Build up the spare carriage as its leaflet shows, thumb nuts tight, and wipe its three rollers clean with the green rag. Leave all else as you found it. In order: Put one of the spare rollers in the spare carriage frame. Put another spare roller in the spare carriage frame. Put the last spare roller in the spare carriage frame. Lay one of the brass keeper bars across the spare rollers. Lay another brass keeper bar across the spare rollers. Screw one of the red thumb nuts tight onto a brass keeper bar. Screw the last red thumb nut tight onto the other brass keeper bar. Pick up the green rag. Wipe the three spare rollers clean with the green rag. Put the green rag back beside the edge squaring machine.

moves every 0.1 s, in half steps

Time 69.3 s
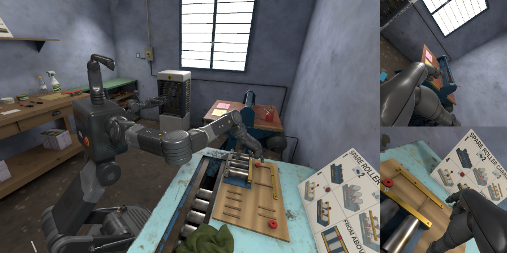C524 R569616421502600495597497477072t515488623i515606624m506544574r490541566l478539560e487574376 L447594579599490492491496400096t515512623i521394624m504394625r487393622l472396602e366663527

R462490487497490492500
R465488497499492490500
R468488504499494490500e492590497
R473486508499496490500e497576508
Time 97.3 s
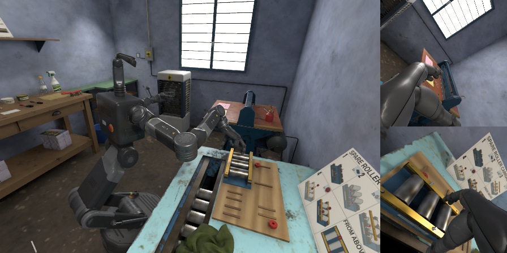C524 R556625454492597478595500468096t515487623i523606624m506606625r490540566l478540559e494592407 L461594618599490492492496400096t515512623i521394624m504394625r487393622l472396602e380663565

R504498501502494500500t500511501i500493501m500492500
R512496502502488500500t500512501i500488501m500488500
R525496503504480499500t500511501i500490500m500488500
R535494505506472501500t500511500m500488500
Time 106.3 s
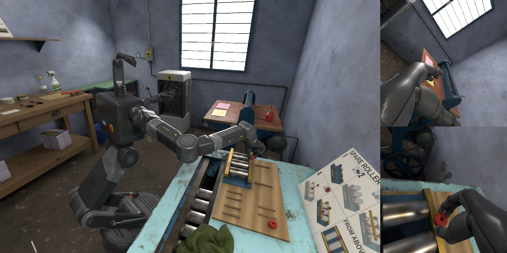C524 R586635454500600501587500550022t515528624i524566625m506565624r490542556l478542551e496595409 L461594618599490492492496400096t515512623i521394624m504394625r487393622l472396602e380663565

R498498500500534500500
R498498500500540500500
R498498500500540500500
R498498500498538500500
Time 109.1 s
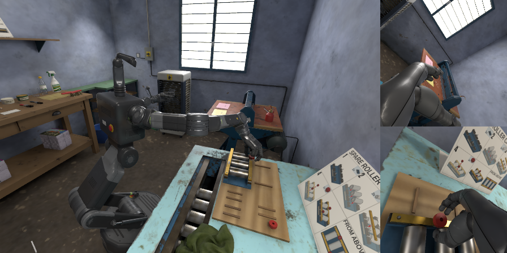C524 R586635454500600500575500434040t515519624i524575625m506574625r490540563l478540556e505572422 L461594618599490492492496400096t515512623i521394624m504394625r487393622l472396602e380663565

Rl500500502
Rr500500502
Rl500500502
R495496505
R489496512
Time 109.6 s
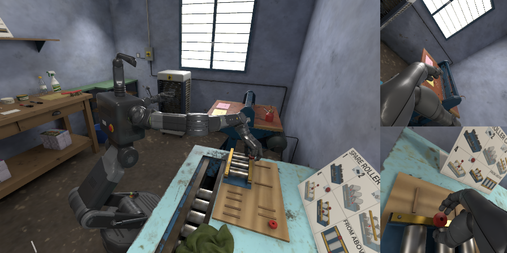C524 R585635455500600500575500434040t515519624i524575625m506574625r490540566l478540559e505572422 L461594618599490492492496400096t515512623i521394624m504394625r487393622l472396602e380663565

R479496509l501499501
R469496494
R464498487
R463498493i499495500
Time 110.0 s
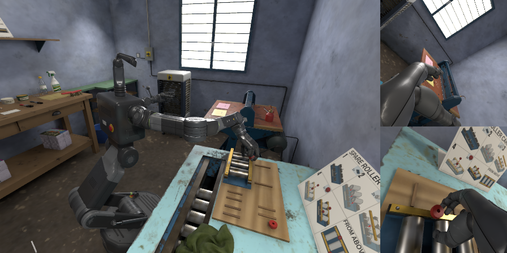C524 R581634454501600500575499434043t515519624i525580626m506574625r490540566l479539560e503576417 L461594618599490492492496400096t515512623i521394624m504394625r487393622l472396602e380663565

R467498509
R475498524i499491499
R489498536i499490499
R506498546i500489499
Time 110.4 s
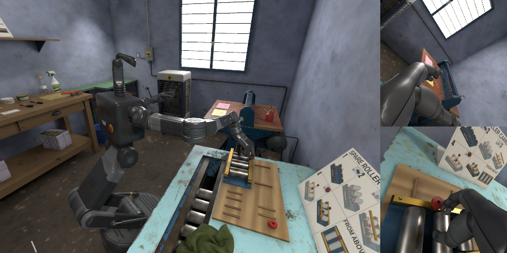C524 R575634457500600499574499433042t515519624i520577625m506574625r490540566l479539560e503577416 L461593617599490492492496400096t515512623i521394624m504394625r487393622l472396602e380663565

R523496547i501492499
R537496548i505493499
R545500532
R547502516i502504501m501508502
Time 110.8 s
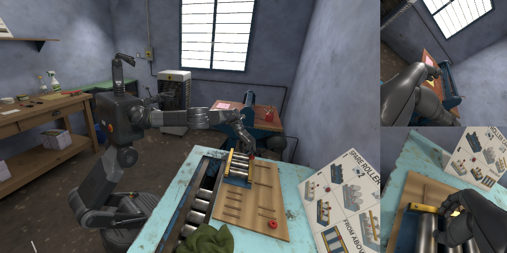C524 R580633464501600499575499434033t515519624i523569624m505566623r490540566l479539560e507568426 L460594618599490493492496400096t515512623i521394624m504394625r487393622l472396602e380663565

R535508491502498500500i500505501m502511503
R521506473m502512503
R505504461i500503500m501513503
R488502455m500511502
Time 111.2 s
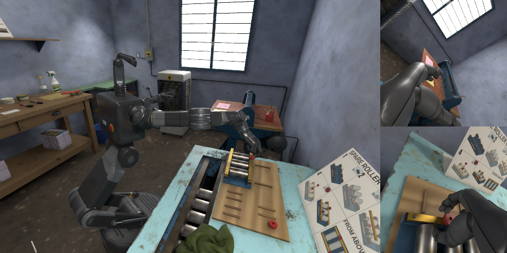C524 R586634462501600500576499435041t515519624i524574625m508576625r490540566l479539560e508568427 L461594618599490493492496400096t515512623i521394624m504394625r487393622l472396602e380663565

R474500457
R465496468m499499500
R461498481m499495499
R461498495m499494499
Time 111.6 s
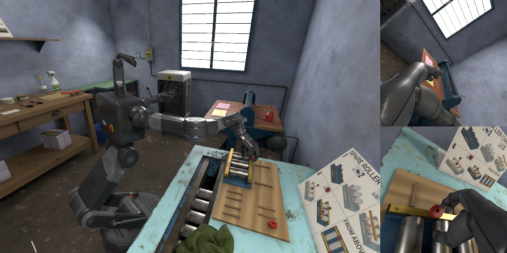C524 R581634454501600500575500434045t515519624i525579625m507579626r490540566l479539560e503576417 L461594618599490492492496400096t515512623i521394624m504394625r487393622l472396602e380663565

R467498509i498494500
R477498523i498492500m500498500
R491498536i499491499
R508498543i501491499e521462536
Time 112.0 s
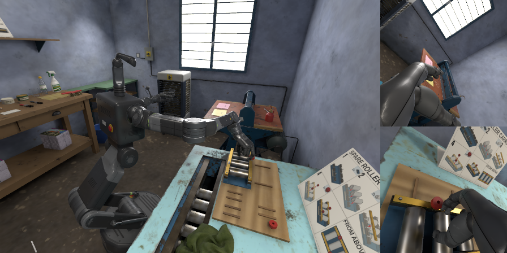C524 R575634457501600499574499433042t515519624i520577625m506575625r490540566l479539560e502577416 L461593617599490492492496400096t515512623i521394624m504394625r487393622l472396602e380663565

R523496547i501491499e524458545
R539496547i503495500
R542502531i502503501
R544504514i502504501
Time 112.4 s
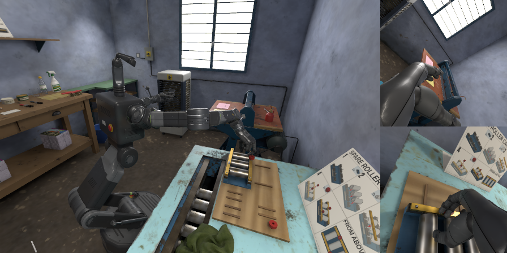C524 R582633465501600500575499434034t515519624i523569625m506567623r490540566l479539560e507568426 L460594618599490493492496400096t515512623i521394624m504394625r487393622l472396602e380663565

R533506491i502505500m501510503
R521506475i501504500m501511503
R505504463m501513504
R490504453m500514504
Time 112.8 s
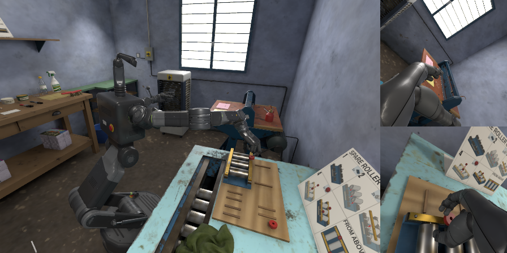C524 R586633461501600500576499435041t515519624i524574625m508576626r490540566l479539560e508568427 L461594619599490493492496400096t515512623i521394624m504394625r487393622l472396602e380663565

R482506456m499511503
R487500480
Rm499496499
Rm499493498
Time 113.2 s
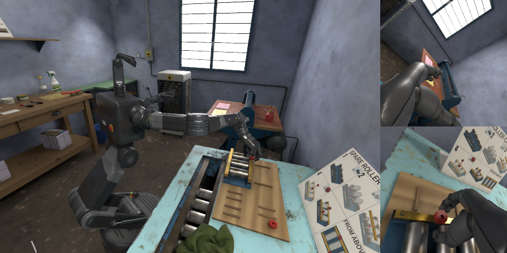C524 R584634456501600500575500434043t515519624i524575625m507579626r490540566l479539560e505572421 L461593618599490492492496400096t515512623i521394624m504394625r487393622l472396602e380663565

Ri499499500
hold
R495496497m500498500
R482496488
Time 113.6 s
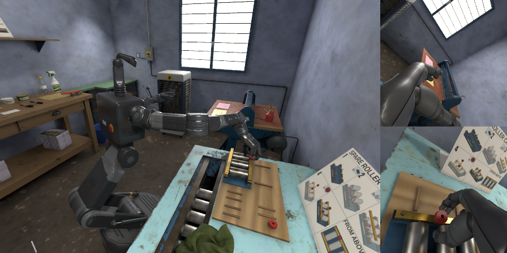C524 R584634456501600500575500434042t515519624i524575625m506576625r490540566l479539560e505572421 L461594618599490492492496400096t515512623i521394624m504394625r487393622l472396602e380663565

R469498482i500498500
R462500489
R462498501i499494500
R470498516i499492500
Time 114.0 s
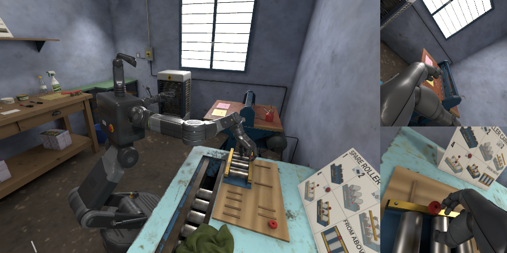C524 R577634454501600500575499434043t515519624i524579626m506574625r490540566l479539560e502579415 L461593618599490492492496400096t515512623i521394624m504394625r487393622l472396602e380663565

R482498531i499491499
R499498540i500491499
R514498546i501491499
R531498548
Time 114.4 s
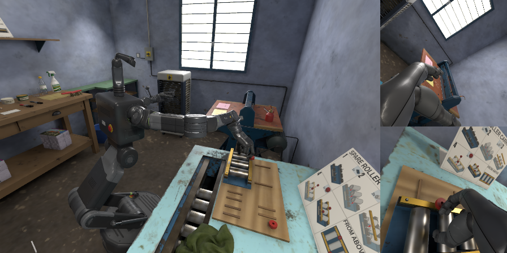C524 R577634461501600500575499434036t515519624i522567625m505573625r490540566l479539560e504573419 L460593617599490493492496400096t515512623i521394624m504394625r487393622l472396602e380663565

R539502535i502503500
R543500518i502504500m501506501
R538504501i501505501m502509503
R526504482i500505501m502511503
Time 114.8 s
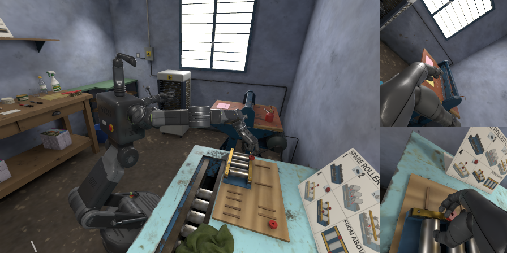C524 R585634465501600500575499434036t515519624i524572625m506568623r490540566l479539560e508567428 L461594618599490493492496400096t515512623i521394624m504394625r487393622l472396602e380663565

R512504472m501512503
R504502473m500512503
R498502484m499510502
hold
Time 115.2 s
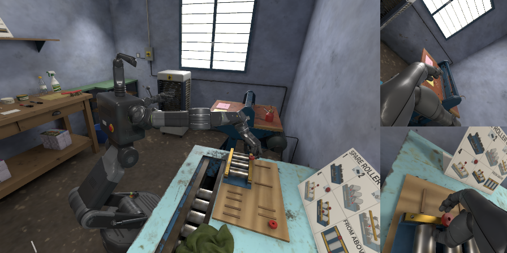C524 R586635460501600500575500434043t515519624i523574626m507581626r490540566l479539560e508568427 L461594618599490492492496400096t515512623i521394624m504394625r487393622l472396602e380663565

Rm499498500
Rm499494499
hold
R495498491m500493499
